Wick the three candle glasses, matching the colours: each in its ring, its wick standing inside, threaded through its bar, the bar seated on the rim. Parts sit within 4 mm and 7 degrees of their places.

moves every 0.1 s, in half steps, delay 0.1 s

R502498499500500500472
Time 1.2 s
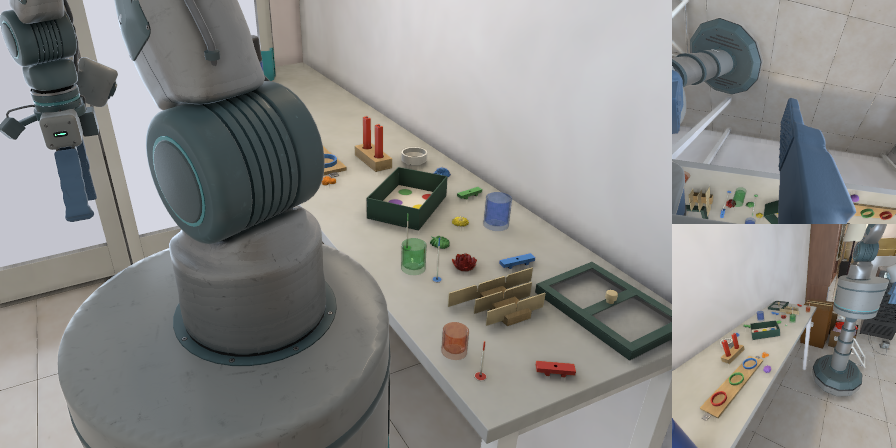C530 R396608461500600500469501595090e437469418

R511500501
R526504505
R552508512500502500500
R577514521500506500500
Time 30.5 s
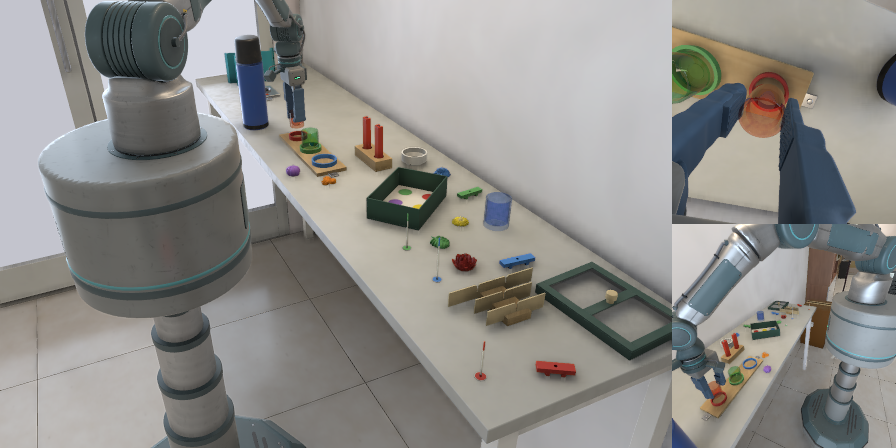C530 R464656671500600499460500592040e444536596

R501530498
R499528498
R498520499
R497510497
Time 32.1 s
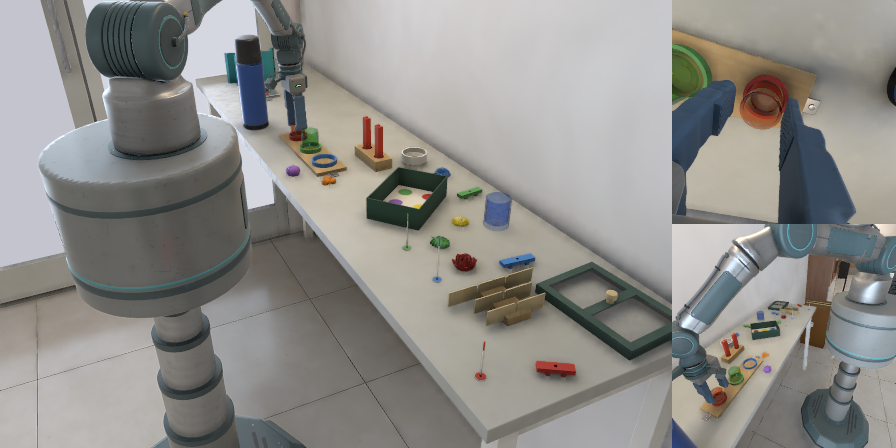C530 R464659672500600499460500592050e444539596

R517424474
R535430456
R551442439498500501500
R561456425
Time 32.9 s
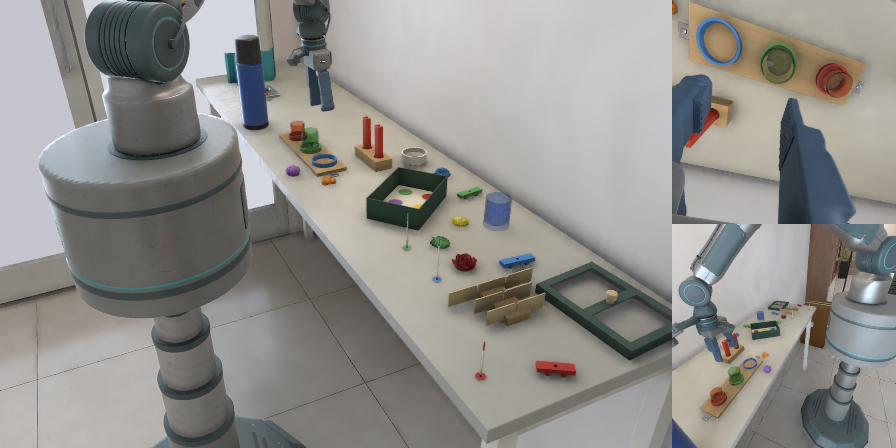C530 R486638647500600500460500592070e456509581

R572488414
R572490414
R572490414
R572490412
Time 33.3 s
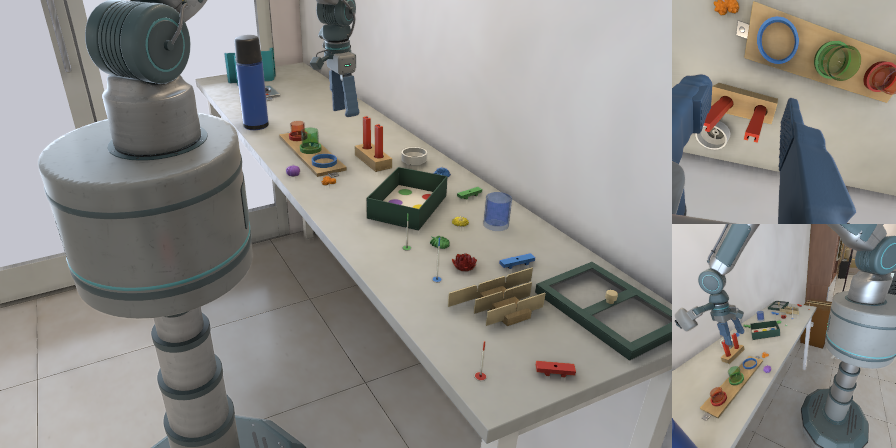C530 R500636632500600500460500592070e463504575

R572488414
R572488414
R574488413
R572490414
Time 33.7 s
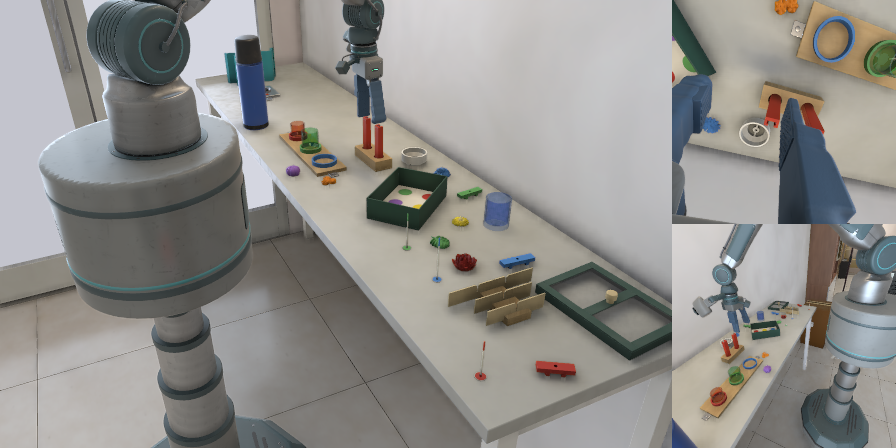C530 R518634612499600500460500592070e475499562

R572490414
R572490414
R572488414
R572488414
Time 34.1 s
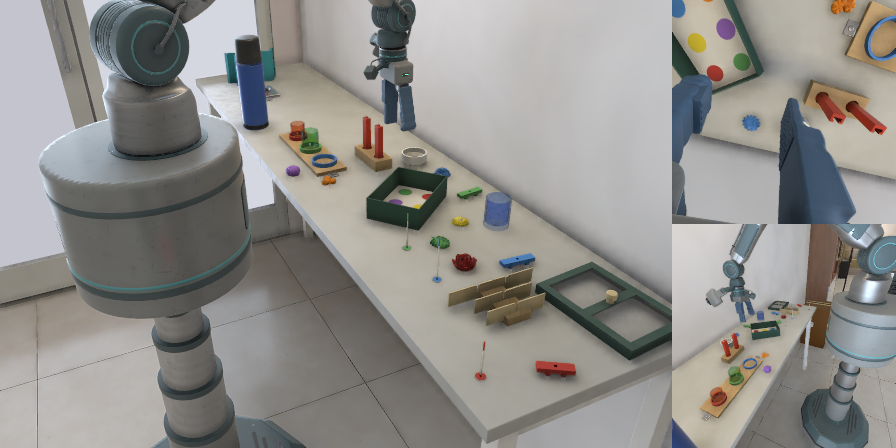C530 R534633594499600500460499592070e483498552

R572488414
R572490414
R572490414
R572490414
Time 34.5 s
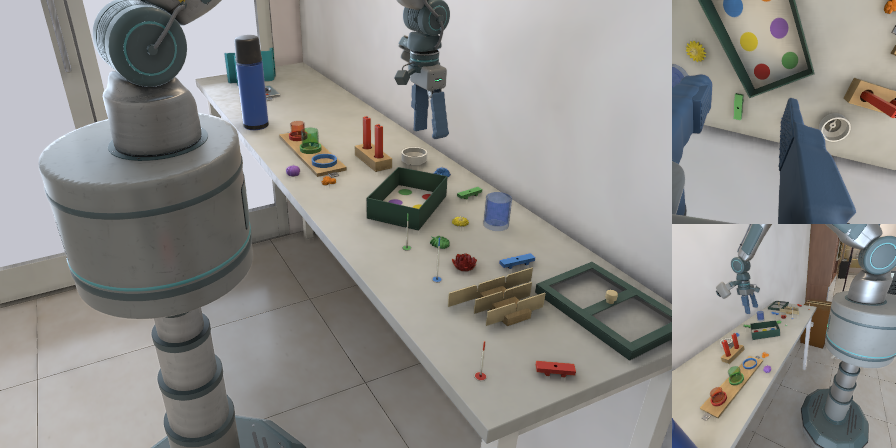C530 R550631576499600500460499592070e491499541

R572490414
R572496414
R572502414
R570512419
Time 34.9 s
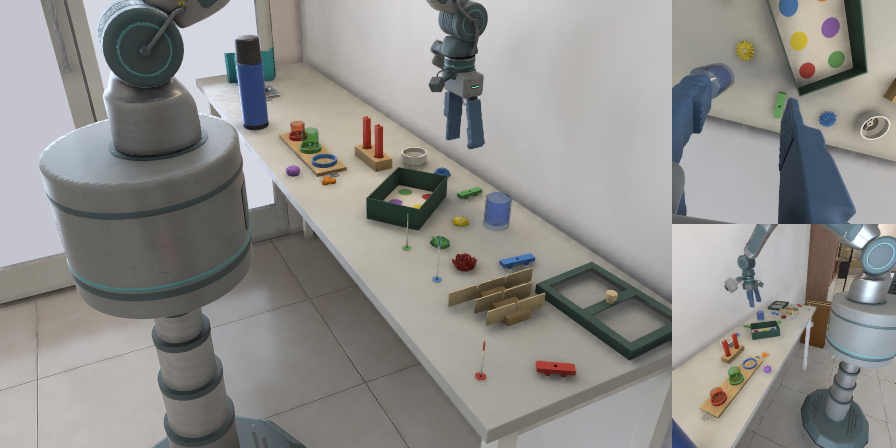C530 R564630561499600500460499592070e497501533

R563524425
R554538436
R540552451
R524556470
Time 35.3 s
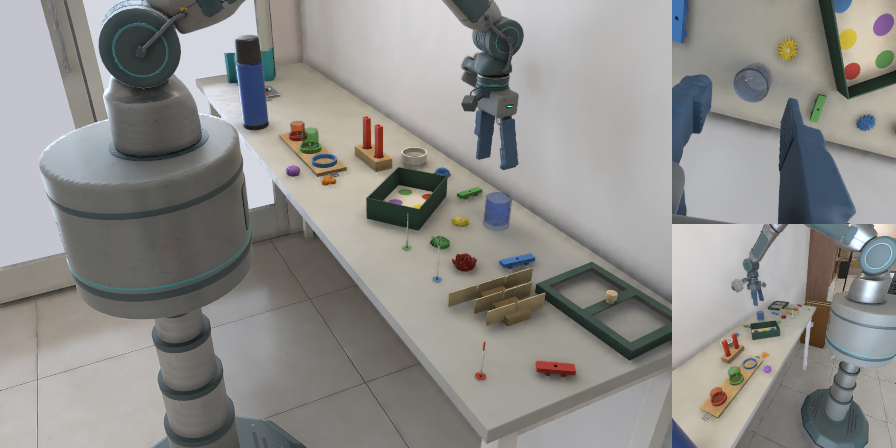C530 R577637546499600500460499592070e505510525

R511546486
R501528496
R498510501
R498500501
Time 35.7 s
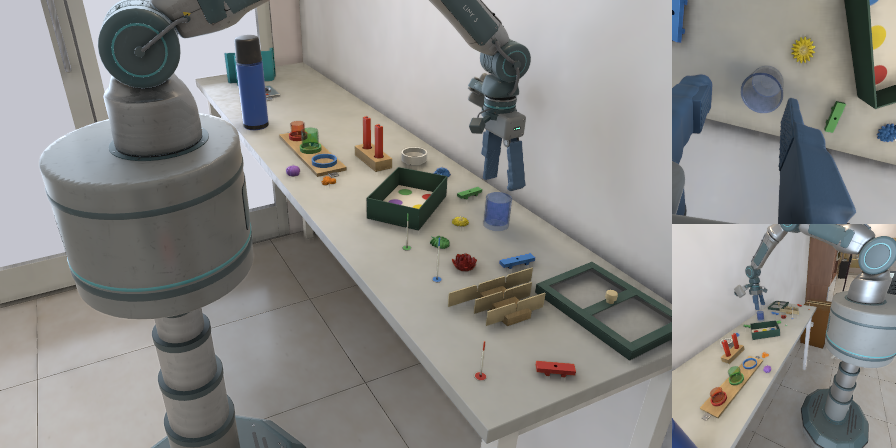C530 R579646543499600500460500592070e509519523

R498498501
hold
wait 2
R497498503
hold
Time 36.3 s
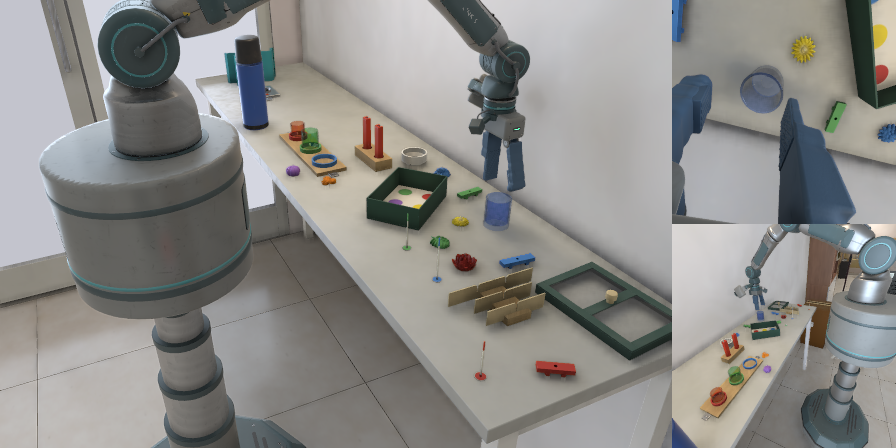C530 R579646543500600500460500592070e509519524

R496496501
hold
hold
R498508501
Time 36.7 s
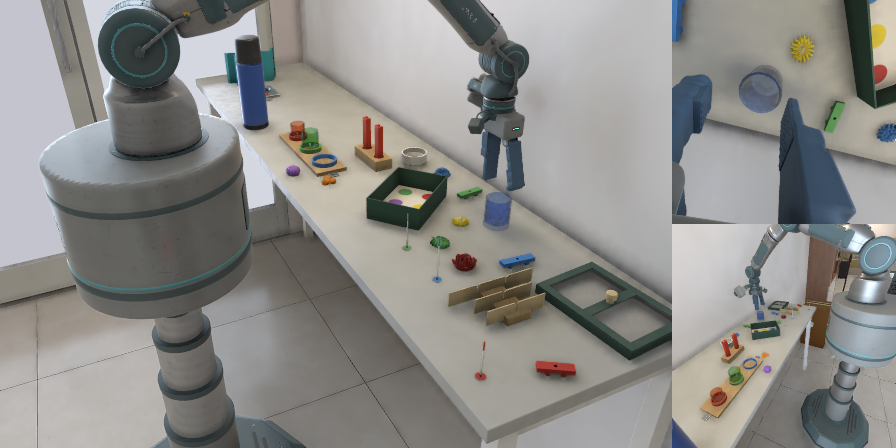C530 R579646544500600500460500592070e509518524

R498522501
R498540499
R498550499
R498550499
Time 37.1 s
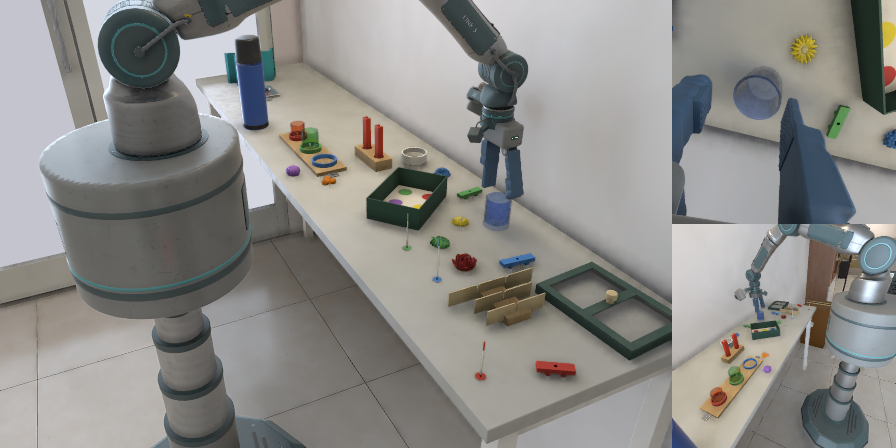C530 R579654544499600500460500592070e511524524

R498542501
R498530501
R498518501
R498508499
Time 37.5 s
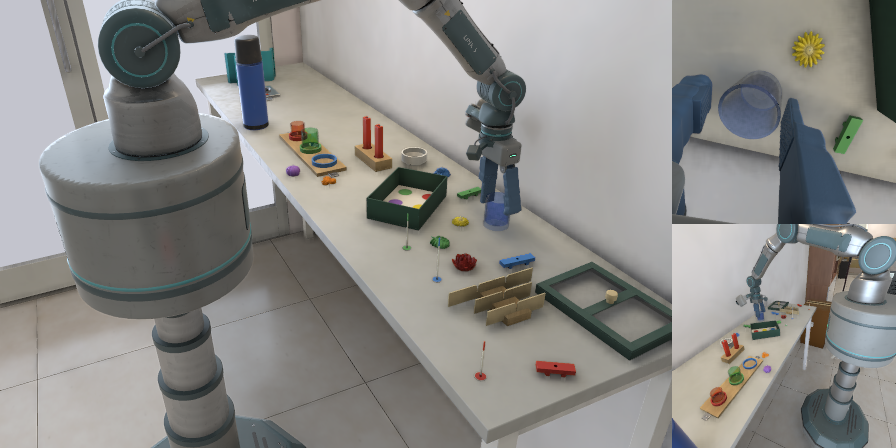C530 R579661544500600500460500592070e512529525

R498502499
hold
R498498501500500500477
hold
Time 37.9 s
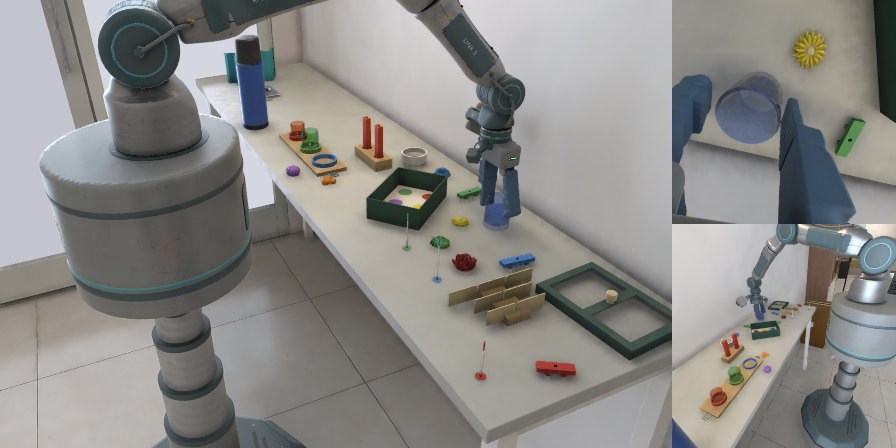C530 R579662544500600500460500592070e513531525

hold
hold
hold
hold
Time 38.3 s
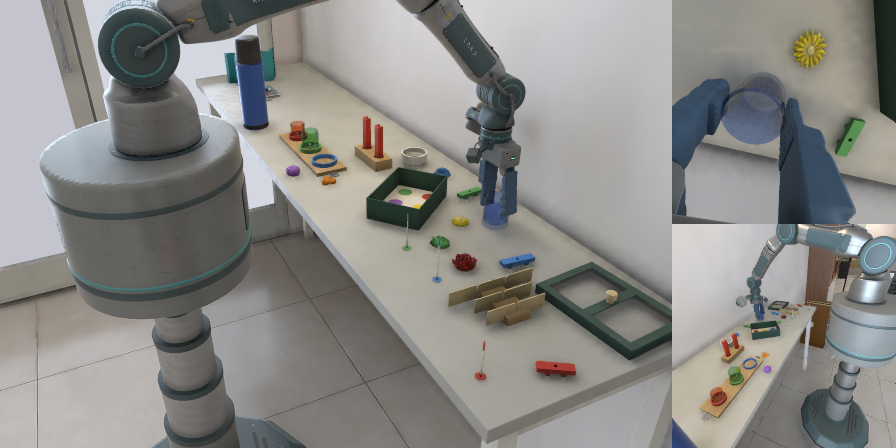C530 R579662544500600500460500592056e513531525

R498496499
R498488499
R498476499
R498458501
R498448501
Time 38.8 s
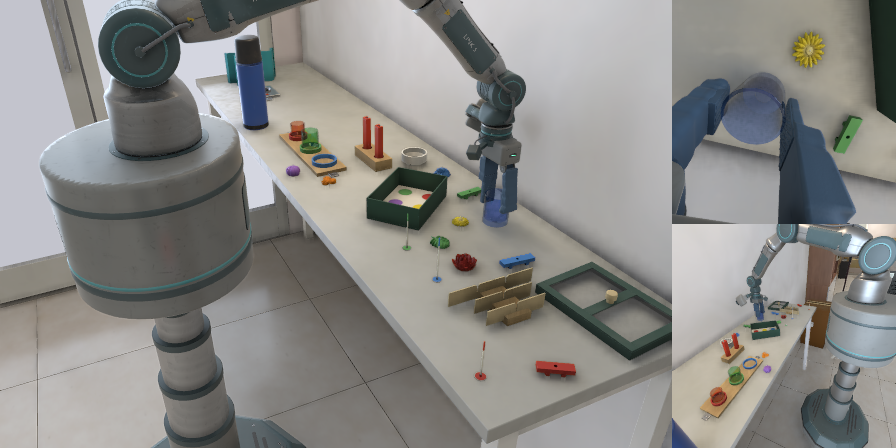C530 R579658544500600500460500592056e512527524

R496452499
R496466499
R498480501
hold
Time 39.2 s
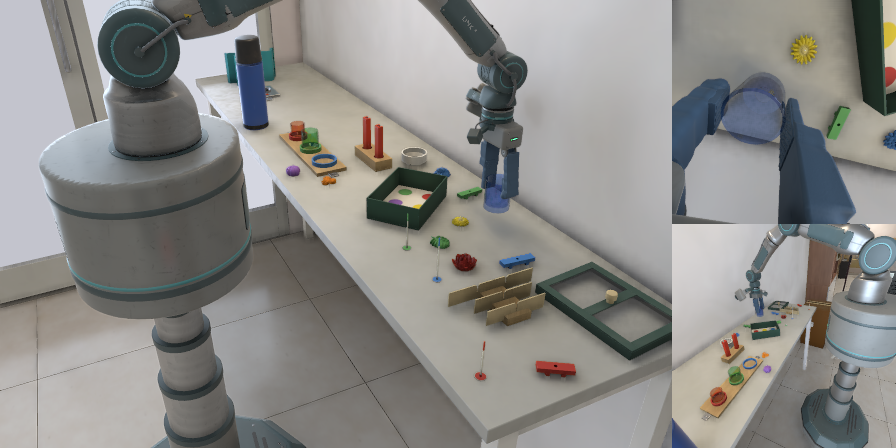C530 R579651544500600500460500592056e510522524

hold
R498498499
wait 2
R493484504
R484470511
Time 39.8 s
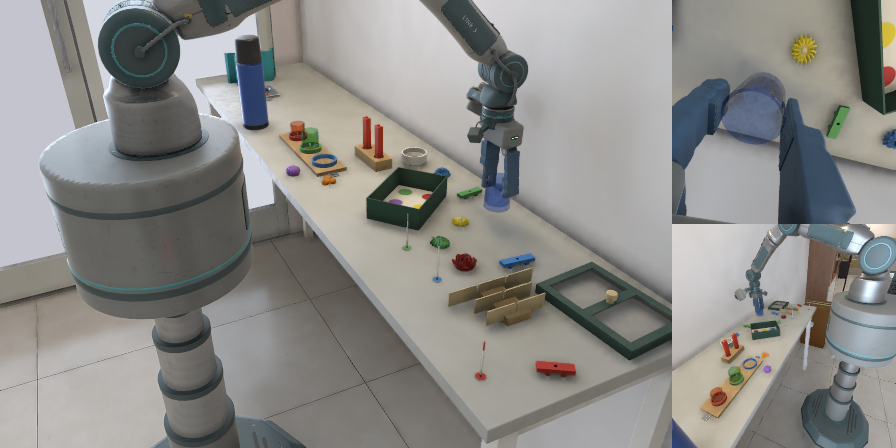C530 R579650544500600500460500592056e510521524

R465462529
R443464548
R428472565
R419480570
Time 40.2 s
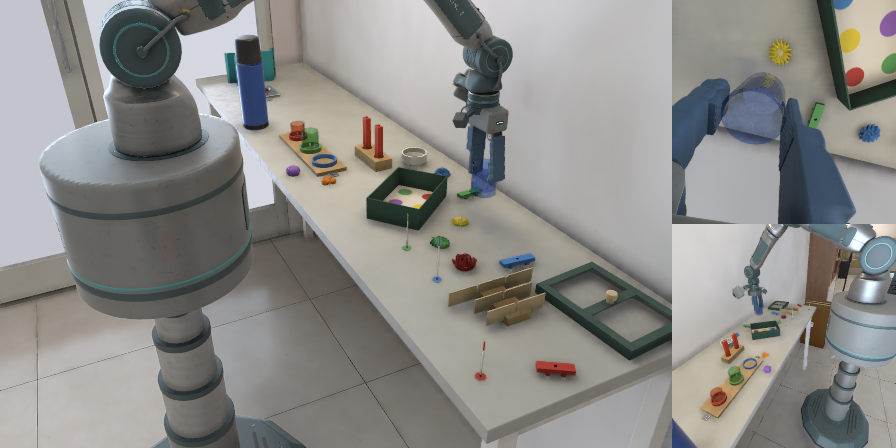C530 R569643553500600500460500592056e504511529

R417488571
R417494571
R417498573
R415498573
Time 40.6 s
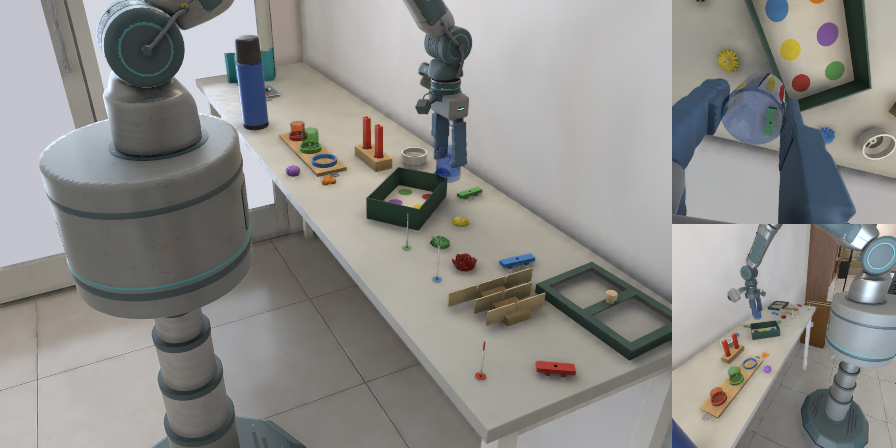C530 R551642568500600500460500592056e496504539

R415498571
R417498571
R417498571
R417500571
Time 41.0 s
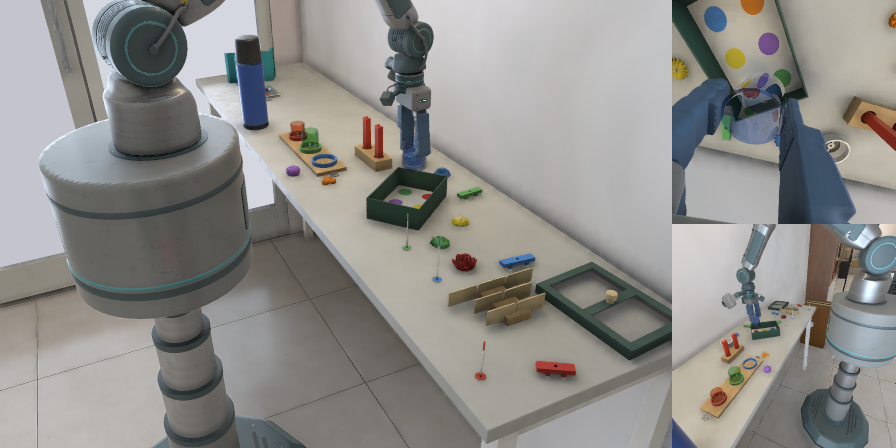C530 R534643584500600499460501592056e487501550

R417498571
R417498571
R417498571
R416498569
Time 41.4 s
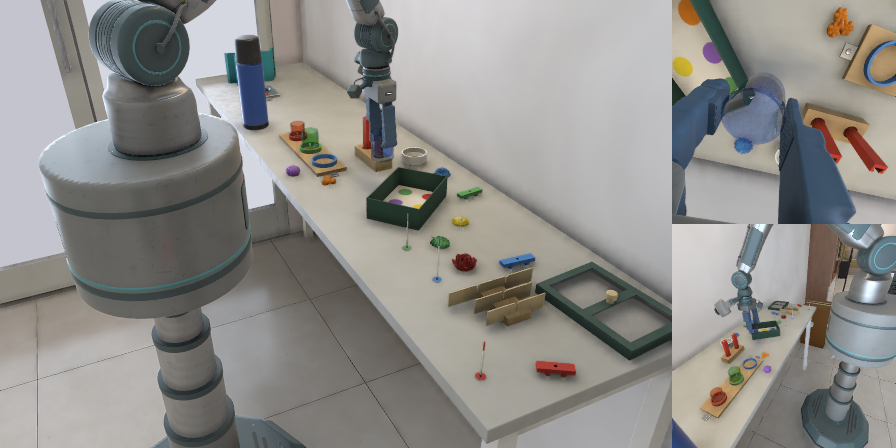C530 R518643597500600499460501592056e480500557

R416498569
R416500569
R419504570
R418506568
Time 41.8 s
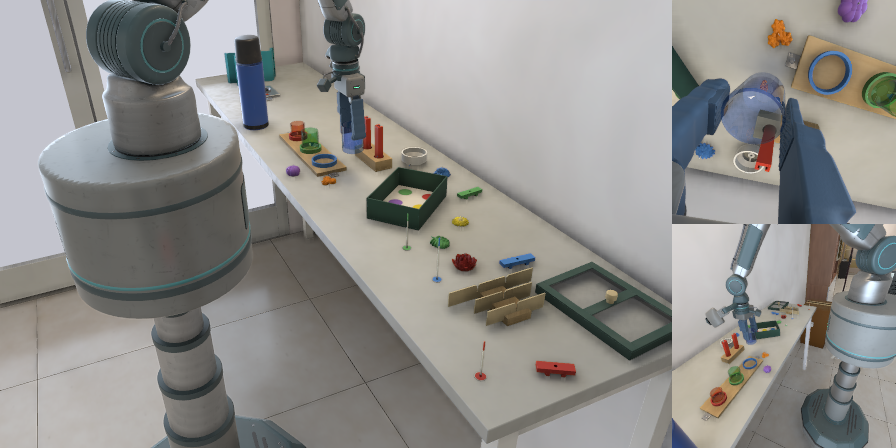C530 R499644614500600499460501592056e467500569

R423512565
R432516558
R453522539
R475520520
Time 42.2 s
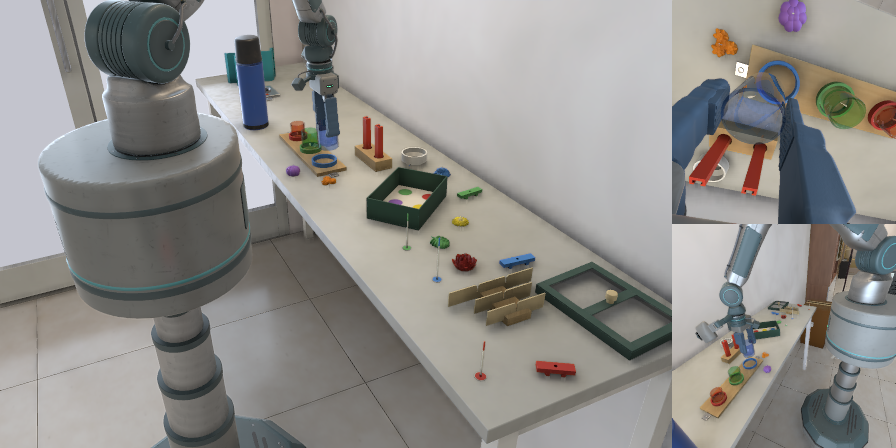C530 R485648626500600499460501592056e459505577

R489512505
hold
R499496498
hold
hold
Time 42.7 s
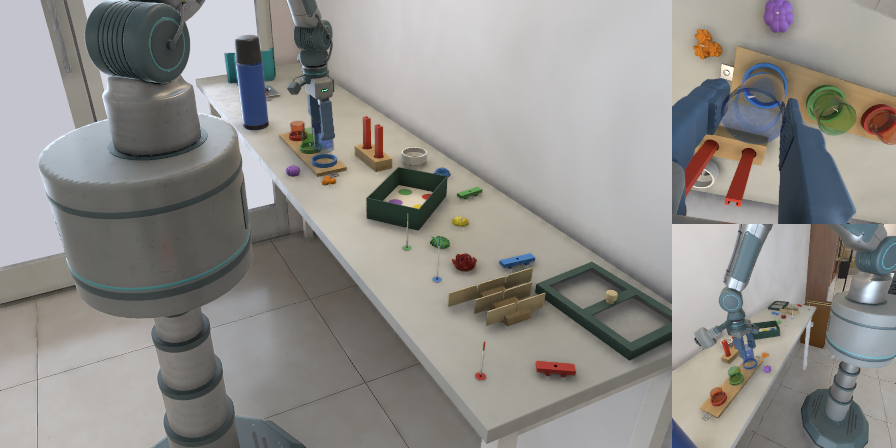C530 R483650627500600500460500592056e459506579

hold
R499496496
R500496494
hold
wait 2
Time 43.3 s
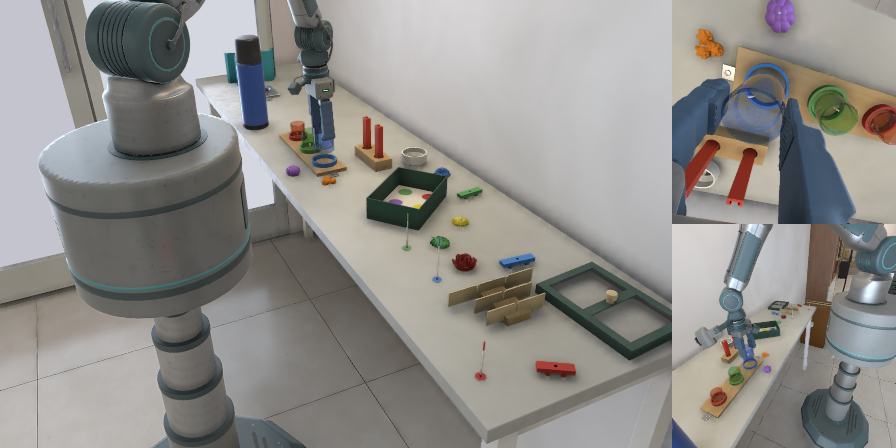C530 R484650627500600500460500592056e459506578

R498508499
R498522499
R498532499
R499532496
R499526496
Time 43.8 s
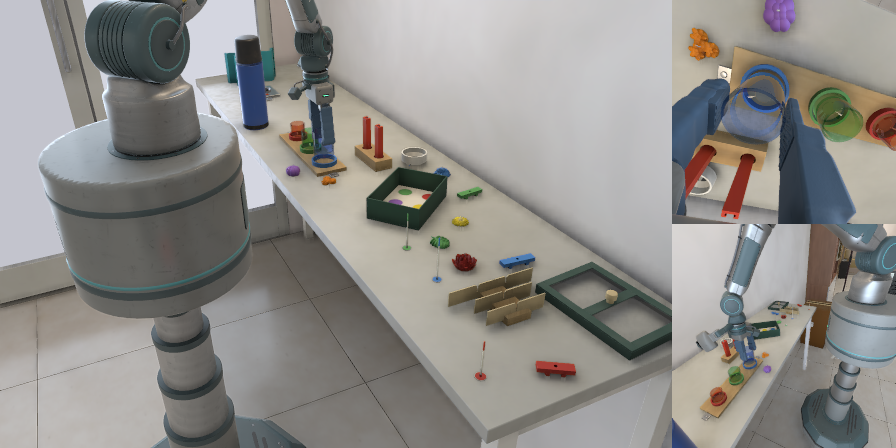C530 R484655627500600499460500592056e460511581

R499520496
R499510498
hold
hold
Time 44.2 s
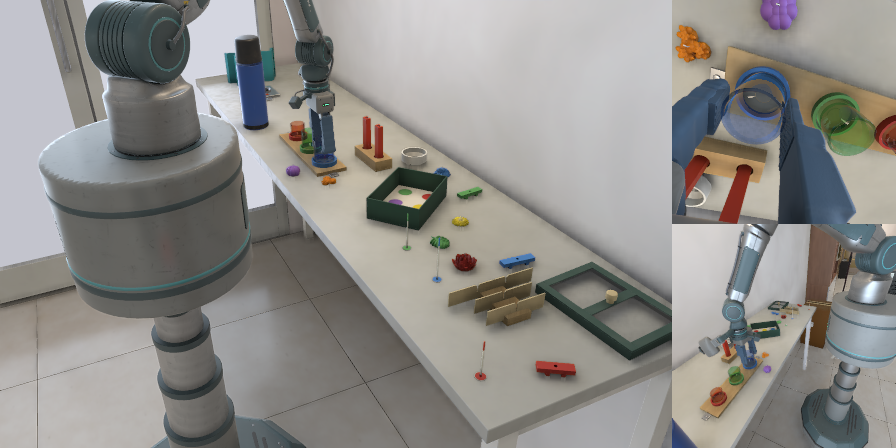C530 R484659627500600500460500592056e461513581

R497500497500500500511
hold
hold
R499496498
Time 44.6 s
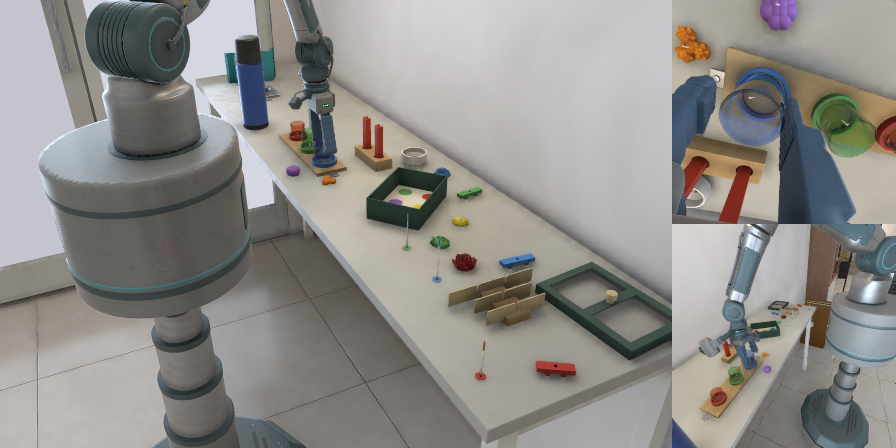C530 R483659627500600499460500592067e461513582

R499494498
R498484501
R497470503
R496450501
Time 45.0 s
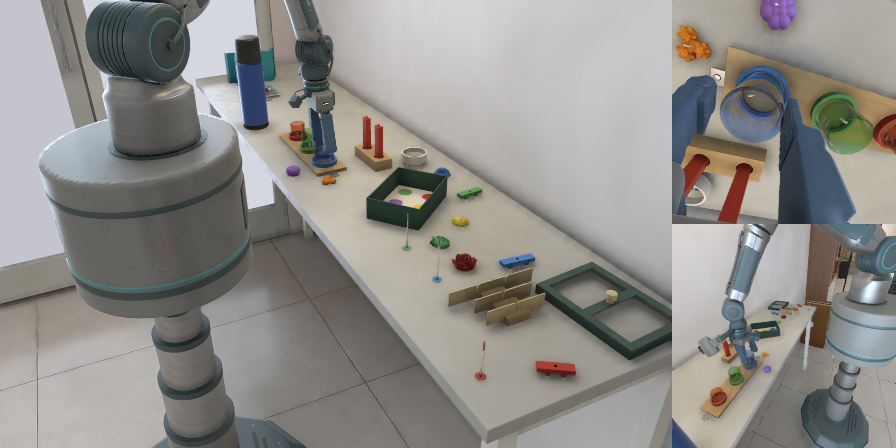C530 R483658627500600499460500592067e460513581

R498438494502500499460
R506444477500500500460
R514456456500500500460
R522470427500500500460
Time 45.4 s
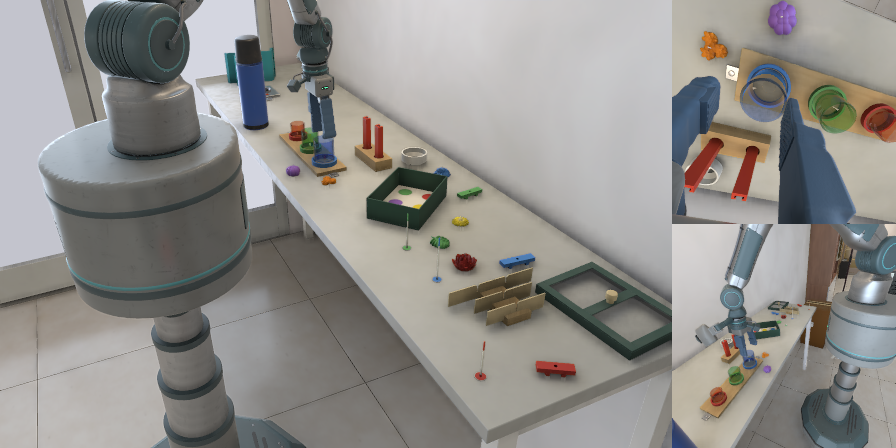C530 R484647625500600500460500592055e459504577

R529476402500500500477
R532484390
R533488388
R533494388
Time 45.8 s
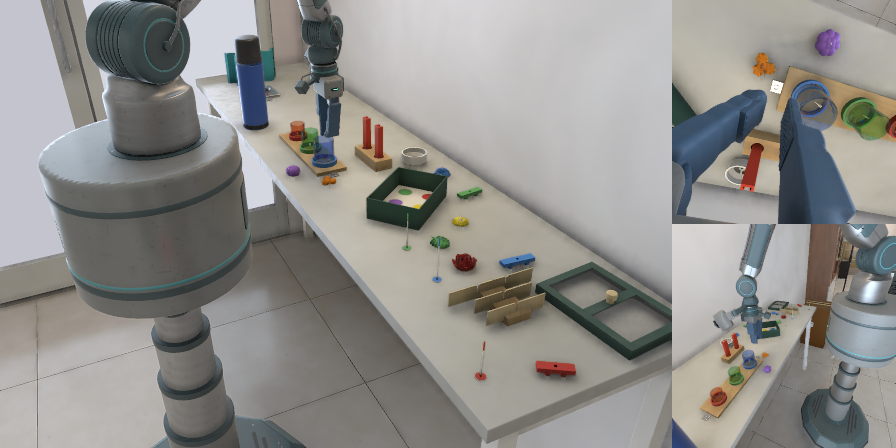C530 R492643602500600501460499592020e465493565

R533496388
R533496388
R533496388
R535496387
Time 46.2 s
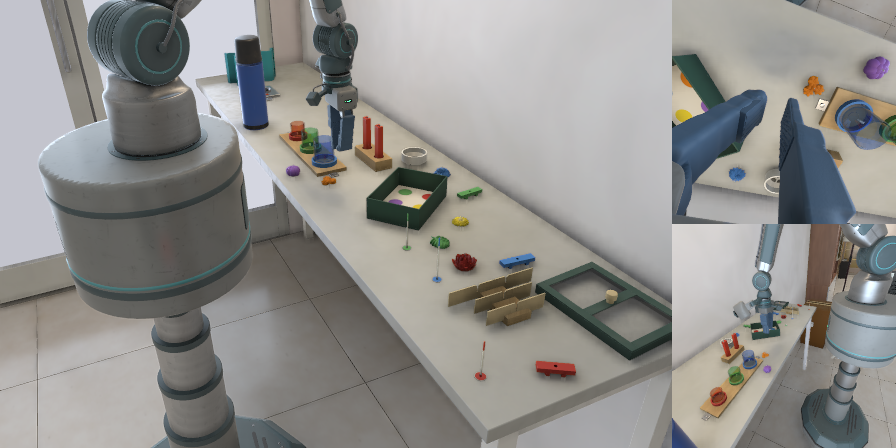C530 R499642579500600501460499592020e473489553

R533498386
R533496386
R533496388
R535496387
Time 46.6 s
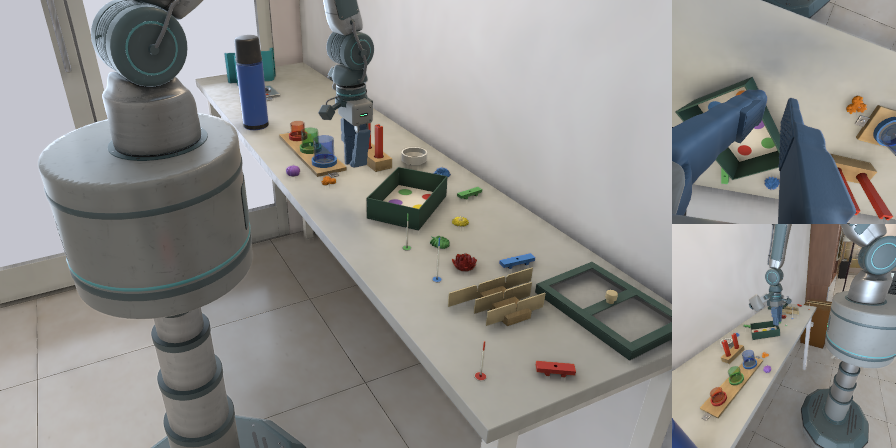C530 R506642555500600501460499592020e481486539

R535498387
R535496387
R535496387
R535496387
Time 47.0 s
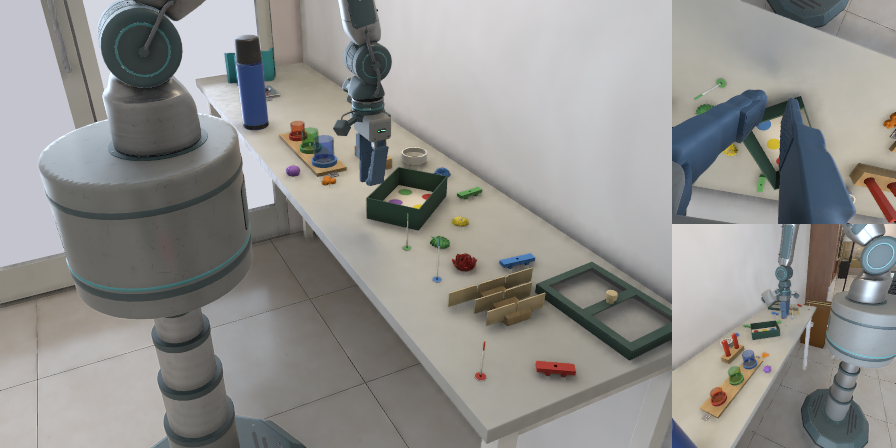C530 R514641532500600501460499592020e488485522

R533496388
R533496388
R535496387
R537496387
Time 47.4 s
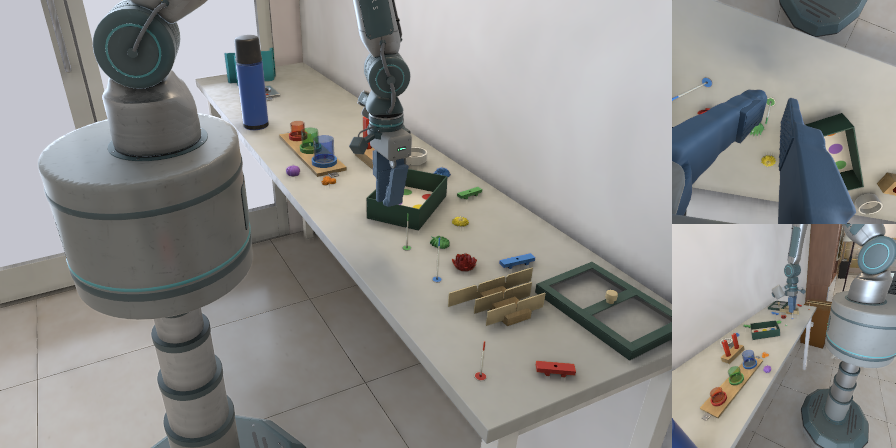C530 R522641509500600501460499592020e492486505

R535496387
R536498389
R534498390
R534496390
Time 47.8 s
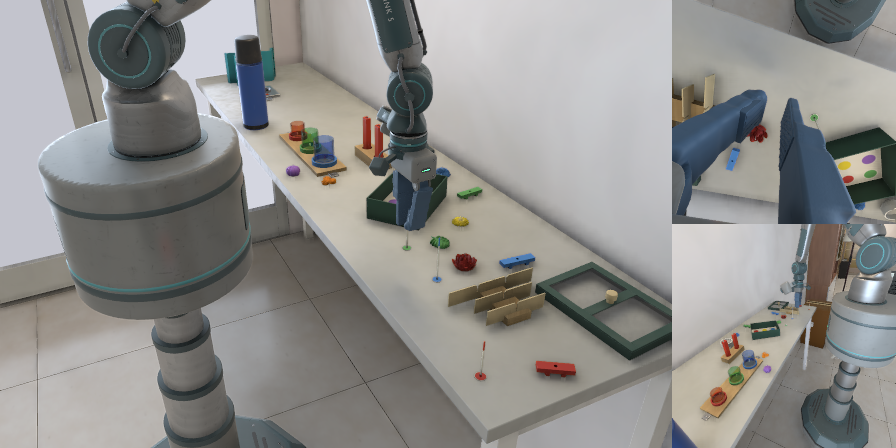C530 R528641488500600501460499592020e493487492

R534494390
R534496390
R534496390
R534496390
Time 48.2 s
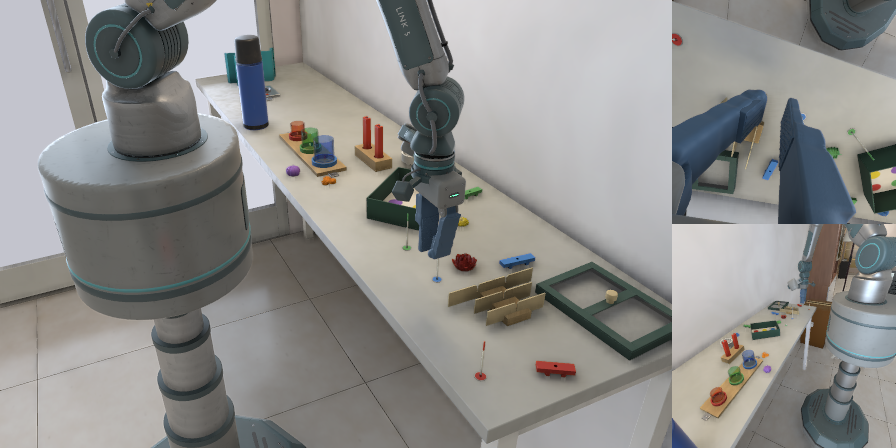C530 R537641462500600501460499592020e493492474

R534496390
R534498390496500499500
R533502392
R530510399
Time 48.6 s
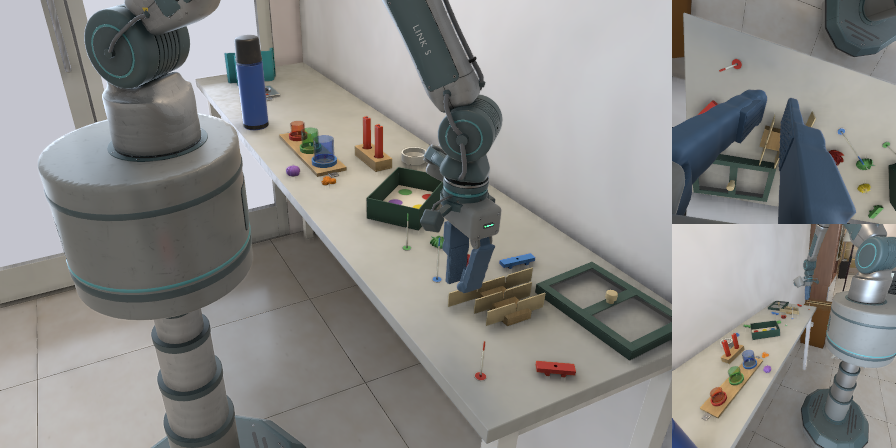C530 R544641441500600501460499592020e493497465

R527516408
R518520436
R510520464
R502512487
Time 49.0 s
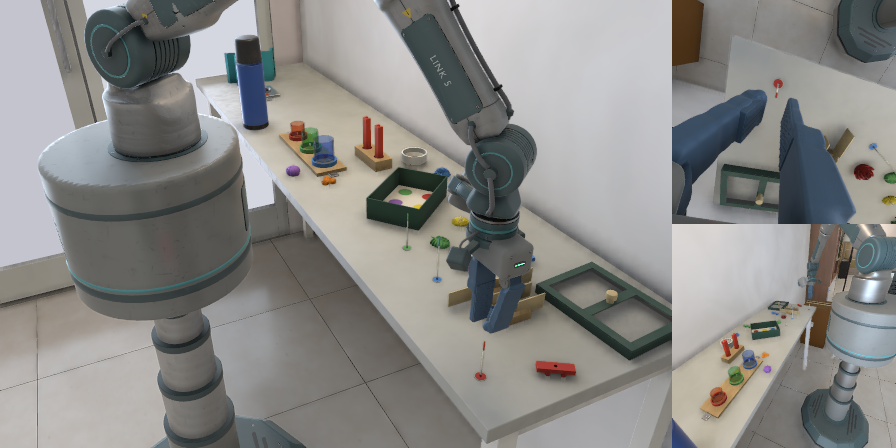C530 R549646424500600500460499592020e495508454

hold
hold
hold
hold
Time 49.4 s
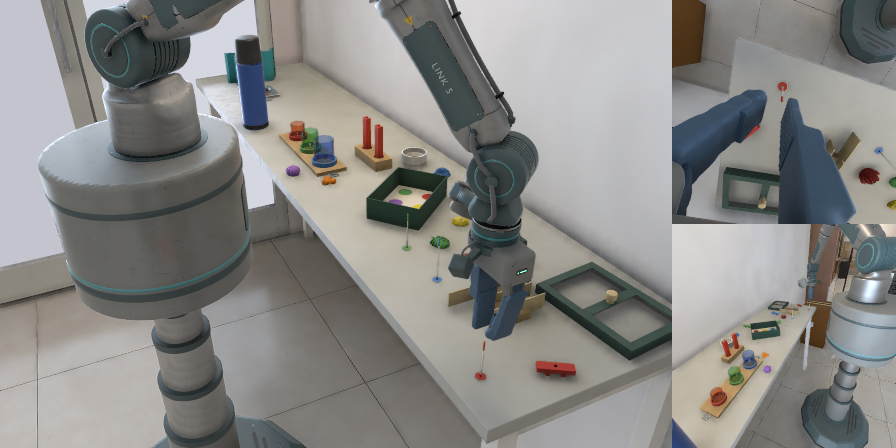C530 R549646423500600500460500592020e495508454

hold
R497498505
R495498506
hold
R497496503
hold
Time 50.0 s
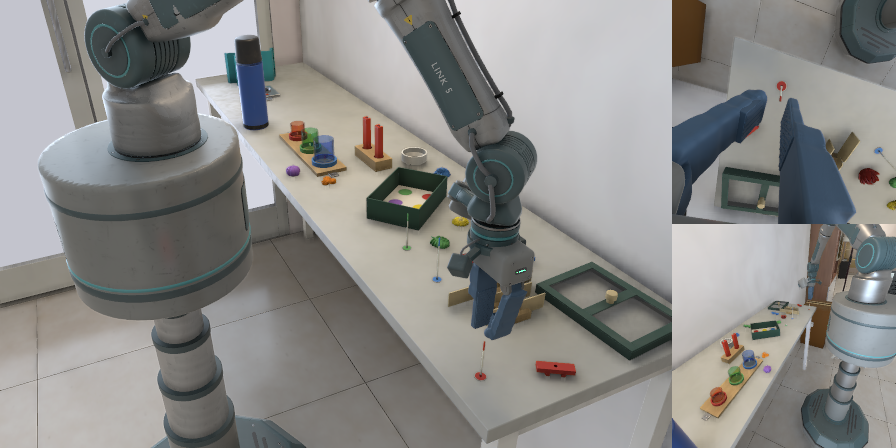C530 R549646424500600500460500592020e495508454

hold
R498512501
R498528499
R498544499
R498548501
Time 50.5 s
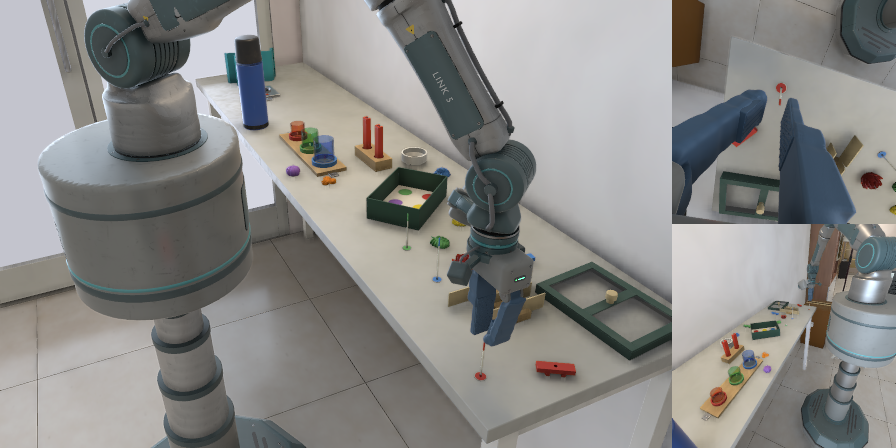C530 R549652424500600500460500592020e497512453

R498540501
R497526503
R498512501
hold
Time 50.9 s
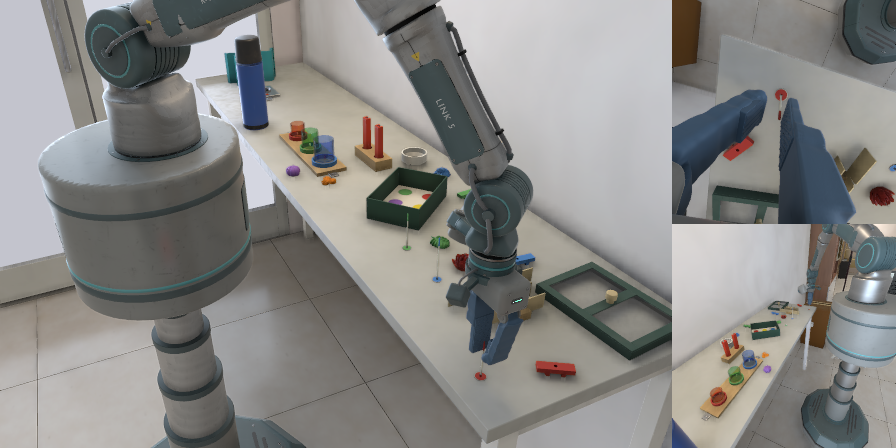C530 R549659424500600500460500592020e499517452

R498498501
R498496501500500500480
hold
hold
hold
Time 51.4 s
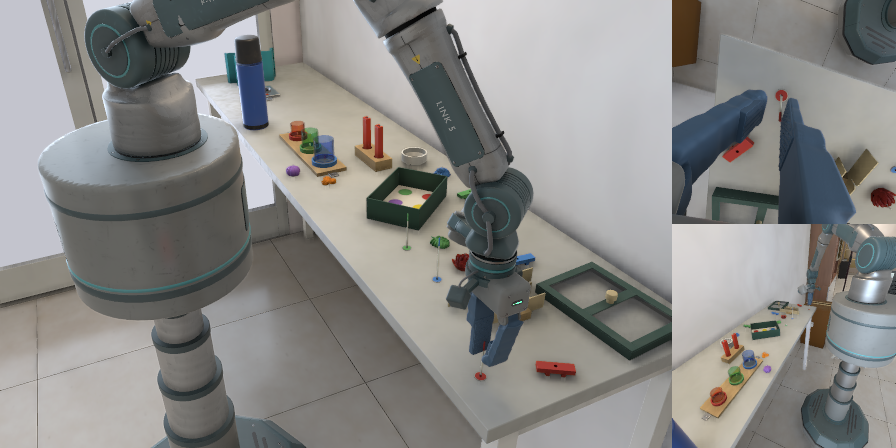C530 R549659423500600500460500592004e499518452

hold
hold
R497496503
R497488503
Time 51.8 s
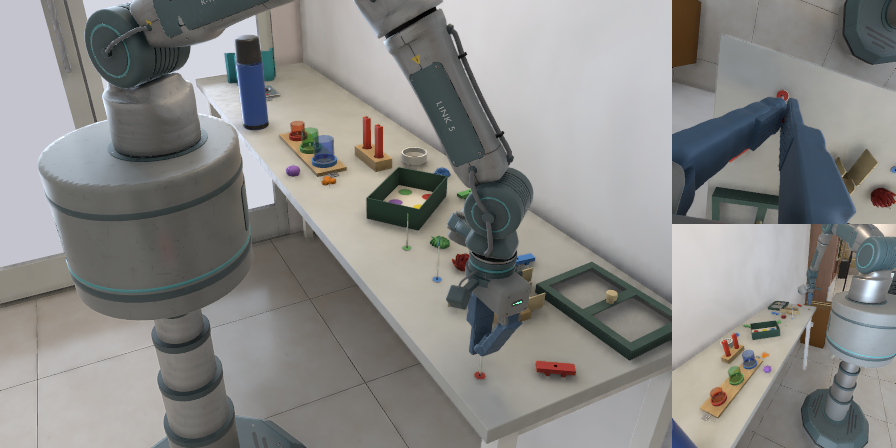C530 R549659423500600500460500592001e499518452

R496476501
R498458501
R496450501
R497454503
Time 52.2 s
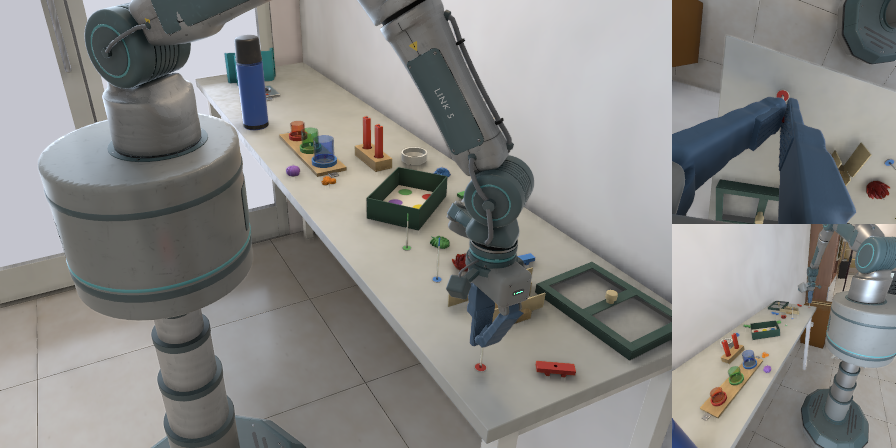C530 R549653423500600500460500592001e498514452

R497466503
R498480501
hold
hold
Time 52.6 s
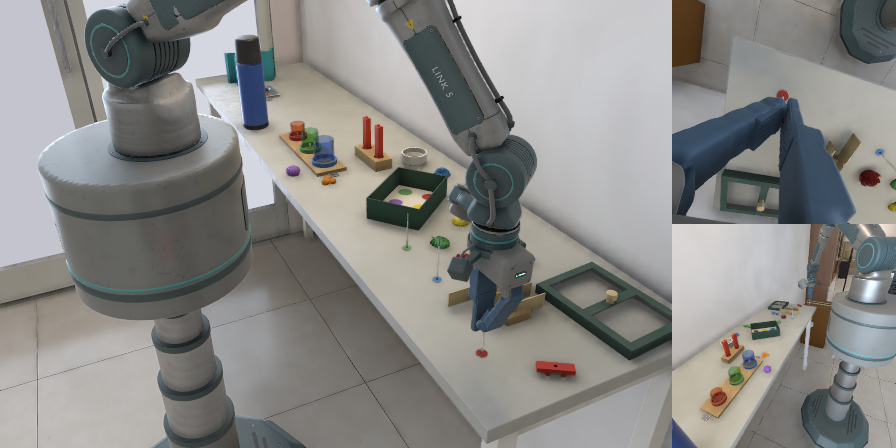C530 R549648424500600500460500592001e496509454

hold
R493496517
R488494535
R478492561
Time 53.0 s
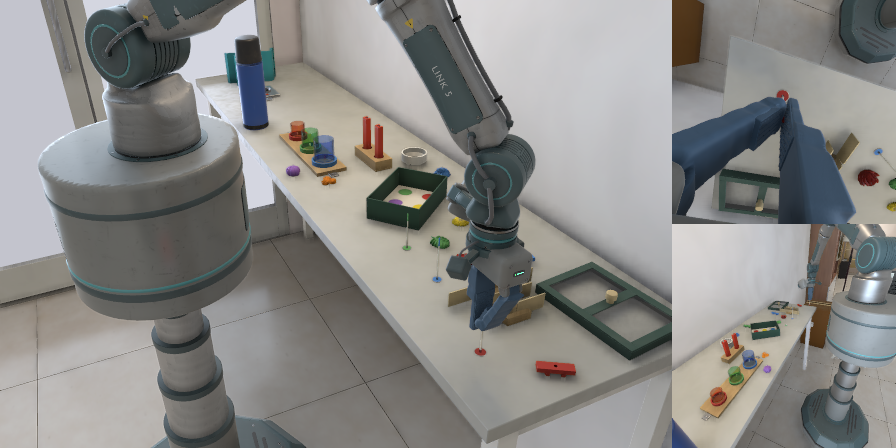C530 R549648426500600500460500592001e496509454

R470490582
R467490598
R464490605
R463490605
